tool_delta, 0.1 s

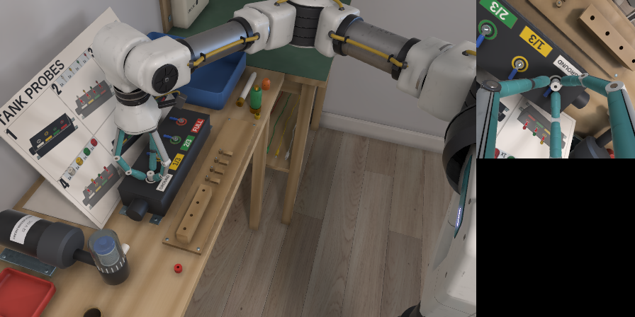R -176 661 569, 0 100 0, -14 0 -99, 19, tips 0 -17 199, 13 8 199, -14 8 200. Base. Camera 741, 1 73 68, 100 -1 0

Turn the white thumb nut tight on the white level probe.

R499500500500500423499t500501500i500500500m501500499 B500500500
